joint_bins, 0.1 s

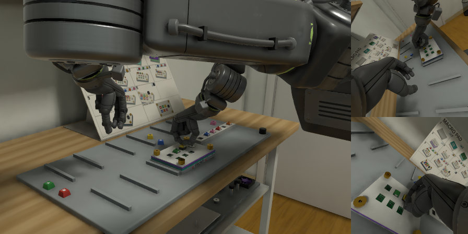R joints 104 3 -124 120 50 -76 135, 408 43 46, 4 5 -100, 100 -7 3, 0, tips 15 32 90, 16 44 92, 6 37 52, -8 34 48, -17 32 45. L joints 116 72 -123 114 118 -50 -43, 446 242 139, 0 0 -100, -33 95 0, 21, tips 13 -23 104, 20 -56 106, 5 -57 105, -9 -34 55, -18 -33 50. Torso joints 670. Base. Camera -41 673 361, 58 -76 -30, -79 -61 3

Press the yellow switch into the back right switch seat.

127 128 128 128 127 128 128 0 128 128 128 128 128 128 128 128 128 128 128 128 128 128 128 128 128 128 128 128 128 128 68 128 128 128 128 128 128 128 128 128 128 128 128 128 128 128 128 128 128 128
